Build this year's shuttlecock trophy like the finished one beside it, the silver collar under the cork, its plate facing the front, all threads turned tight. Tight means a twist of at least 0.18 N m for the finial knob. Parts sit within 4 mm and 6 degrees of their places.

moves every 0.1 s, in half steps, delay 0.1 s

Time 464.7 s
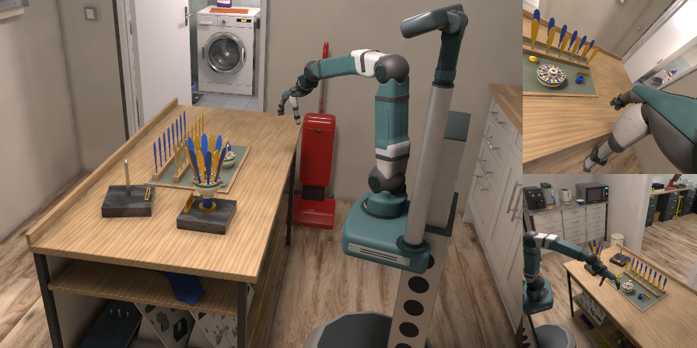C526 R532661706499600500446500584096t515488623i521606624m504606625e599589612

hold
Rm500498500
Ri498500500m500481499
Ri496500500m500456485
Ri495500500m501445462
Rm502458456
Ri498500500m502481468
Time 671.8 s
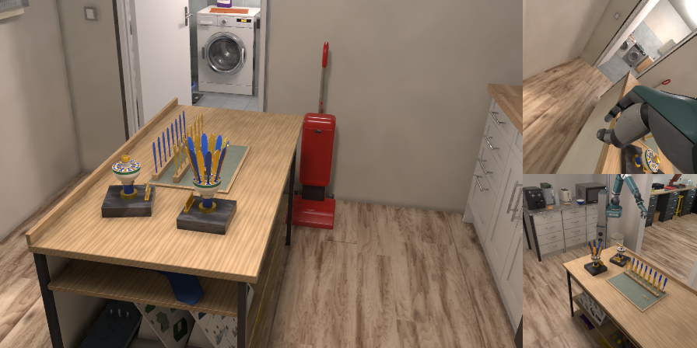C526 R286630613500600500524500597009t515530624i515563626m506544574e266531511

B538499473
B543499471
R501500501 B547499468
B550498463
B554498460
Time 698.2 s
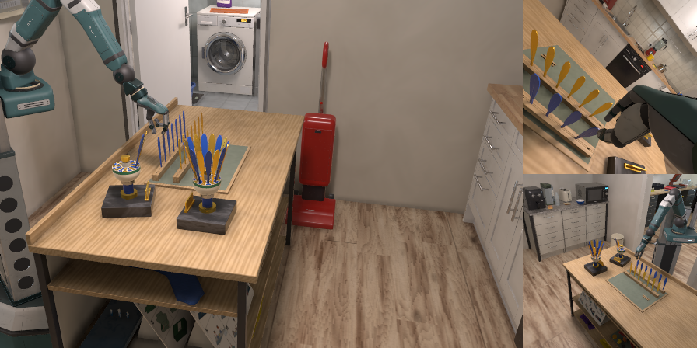C526 R411671685499600497598500482008t515530624i516563625m506544574e332546700

R496528501497498494500t500501500i500499500
R496530501
R500524500
R500520500t500505499i500495499m500500499
R500518500t500501500i500499500m500500501
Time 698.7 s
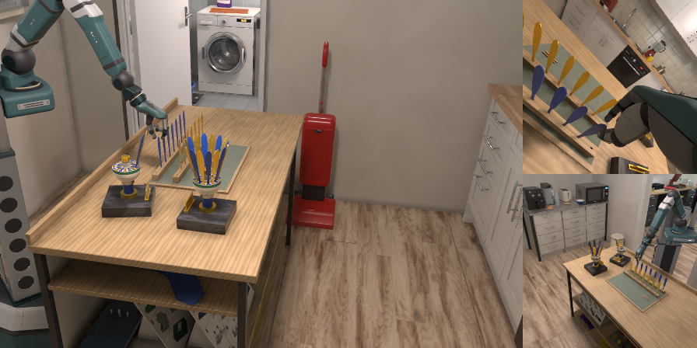C526 R410676686502600496598498483007t515531624i516563625m506544574e336549699

Rm500500501
hold
R500500500
Rt500504500i500495500
hold
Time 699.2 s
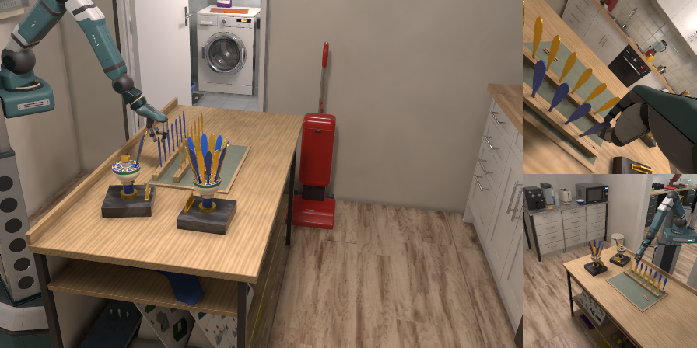C526 R410679686502600496598497483005t515533624i516561625m506544575e337551699

Rt500504500i500495500
Rt500504500i501495500
Rt500504500i501495500
Rt500504500i501495500
Rt500504500
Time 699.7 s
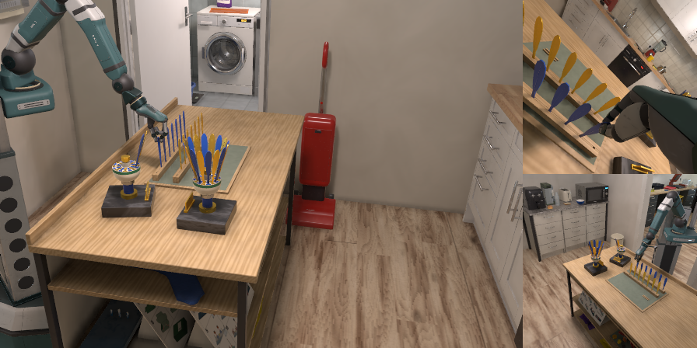C526 R411679686502600496598497483000t515538624i517554626m506544575e337551699

Rt500503499i500495498m500500499
Rt501507497i501492497m500500497
Rt501508497
Rm500500497
R497490500t501508497i501495498m500500497
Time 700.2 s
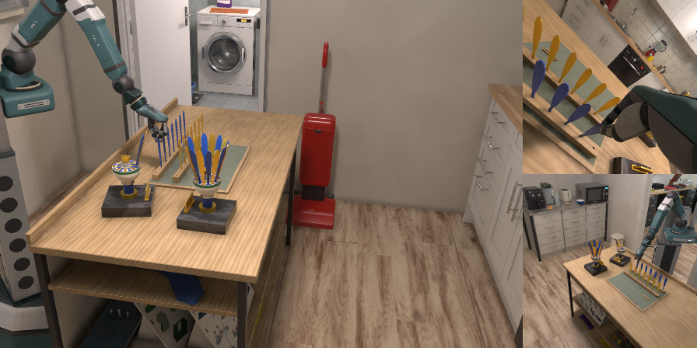C526 R411679686502600496598497483000t515538624i517551625m506544572e337551699

R497472500m500500497
R499454499m500500497
R500444497499498501500
R506448489494492508500i500497498m500500497
R509460478490486515500
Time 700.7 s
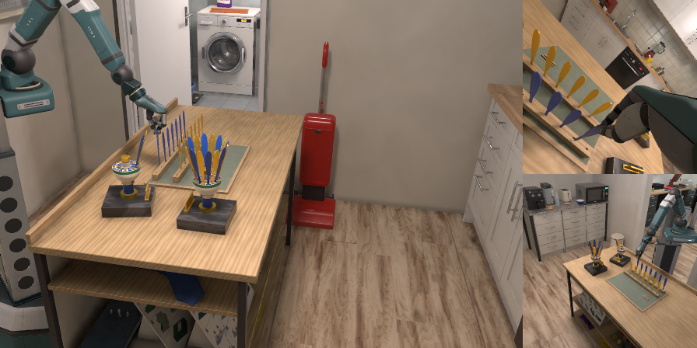C526 R411669685501600495599498484000t515537624i517549625m506544568e332546700

R509466463485480520500m500500497
R511466454484478521500
R512462449485476522500m500501497
R511460445487476524500
R508460442488474522500
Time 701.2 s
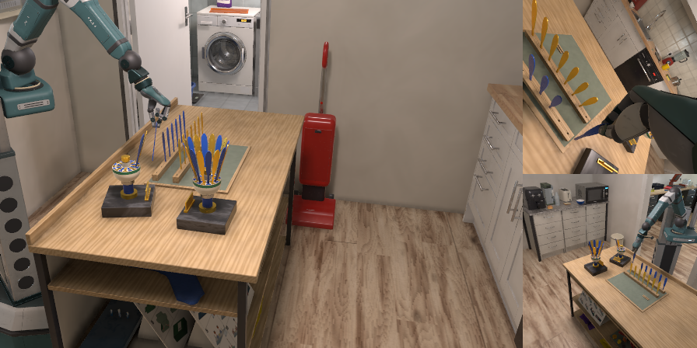C526 R413659674485597481599516503000t515537624i517549625m506545564e329544698

R507462441488474522500
R507464441490472521500
R507466438490472521500
R507468438493472521500
R505466436494472520500
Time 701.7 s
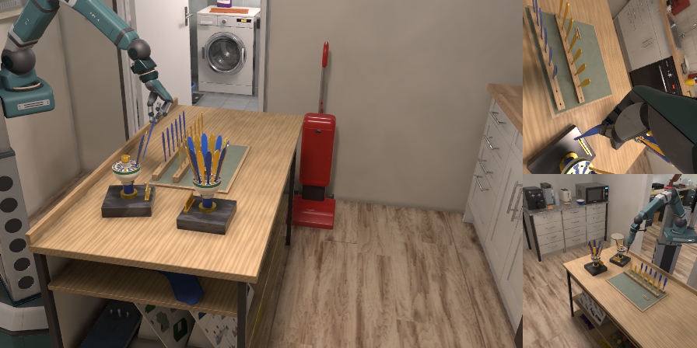C526 R414649658473590466590536524000t515537624i517549625m506545563e331547693

R505470442495474518500
R502476451498476516500
R501494466498482510500
R500516483500492506500
R500524494
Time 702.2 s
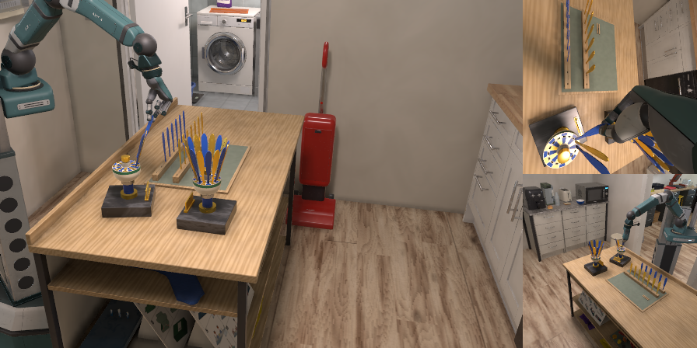C526 R415644645468585458577549540000t515537624i517549625m506545563e335552687

R499516499500500500500
Rt503510497i501498499
hold
hold
R501504499
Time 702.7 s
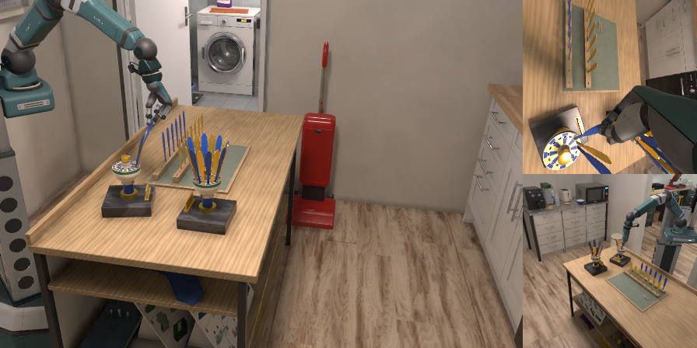C526 R414647645468585458577549540000t516537624i518550625m506545563e337554686

R500506497
hold
hold
R500500500
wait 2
R503500497
R504500496
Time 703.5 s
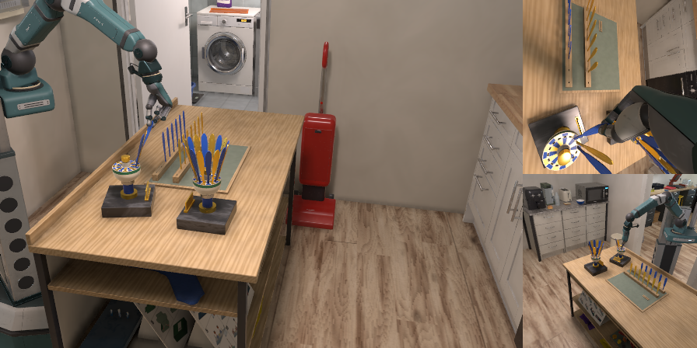C526 R415648644468585458577549540000t516537624i518550625m506545563e337554686

hold
hold
hold
R500506500
R499512499
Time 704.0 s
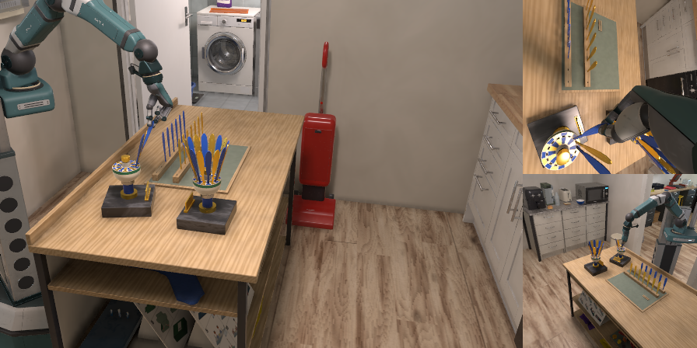C526 R415648644468585458577549540000t516537624i518550625m506545563e337555685

R499512499
R500506497500502500500
R499500493
R497498486500502500500
R495494474500504500500
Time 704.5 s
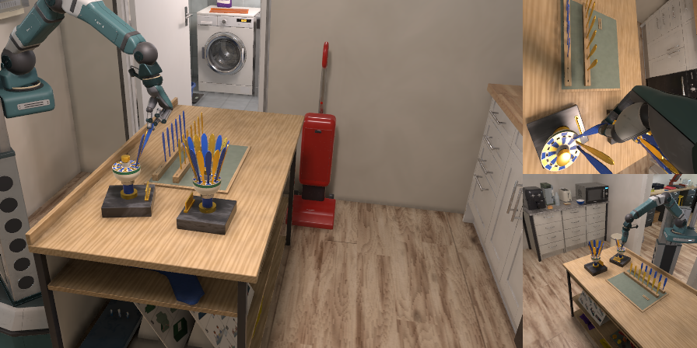C526 R415650643468585458578549539000t516537624i518550625m506545563e338556685

R494494465500508500500
R488494464500508500500
R484498471500506500500
R485502481
R486506488500502500500
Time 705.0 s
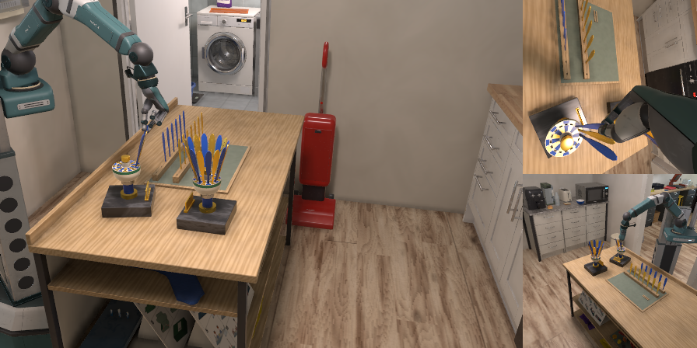C526 R412649635465585460580549535000t516537624i518550625m506545563e337556682

R492506494
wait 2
Rt501508498i500498499
Rt500503499i500499500
Rt500499500i500501501
Rt500497500i500503501
Rt500495499i499505501
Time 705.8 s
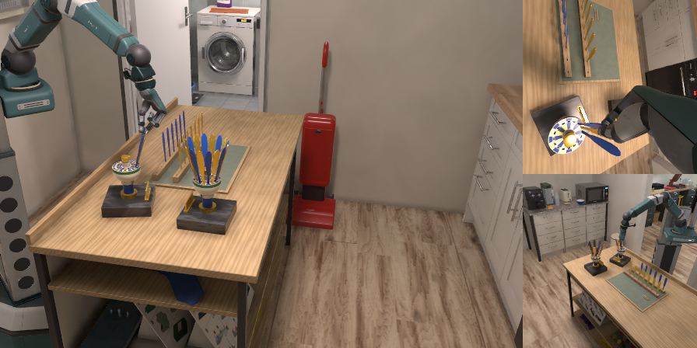C526 R411650634465585460580549534000t516535625i518550625m506545563e336556681

Rt500491499i498515500m500499505
Rt500493500i498512500m500499506
Rt500499500i499508499m500500506
Rt499504500i499502499m500500504
Rm500501503
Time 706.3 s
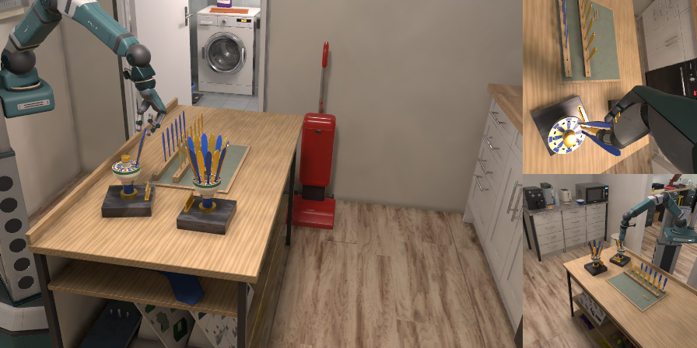C526 R411650634465585460580549535010t516528624i516563626m507544569e336556681

R501496501m500500502
R506484503m500500502
R511470509m500500502
R517466523500502497500
R521474539501506496500t500498500i500501500m500500502
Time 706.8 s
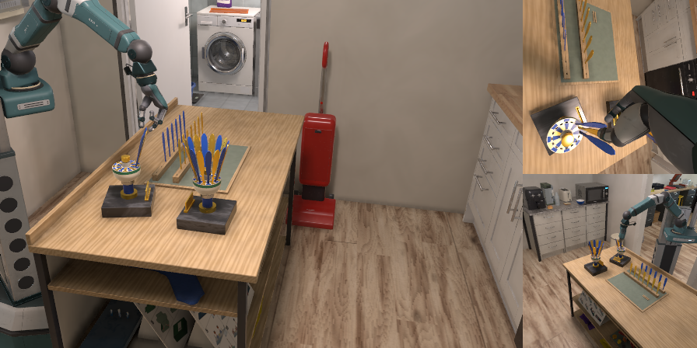C526 R412646635465585460580549535007t515532624i515562625m507544572e336555682

R523494561503514492500
R524516580504520487500
R522526590506524486500m500499501
R525526592507524485500
R527524594509524483500
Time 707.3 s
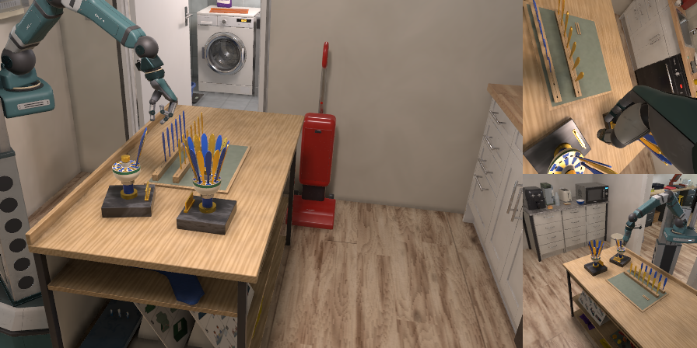C526 R419647654468590469589539523009t515530624i515563625m507544574e336552689

R525524595509522483500
R525524595512522483500
R525526595512522483500
R525528595514522483500
R525528595514520483500
